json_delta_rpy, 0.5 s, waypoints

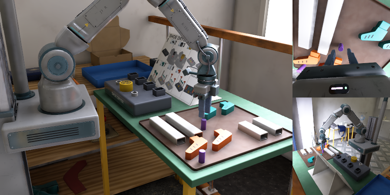R 573 -108 77, 0 0 -100, 81 58 0, 38. Base. Camera 37 -1063 560, 28 89 -36, 95 -31 -2

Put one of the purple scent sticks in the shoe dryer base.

{"arm": {"position": {"x": -2.4, "y": -1.6, "z": -41.0}, "rotation": {"roll": 0.0, "pitch": -0.4, "yaw": 0.1}}}
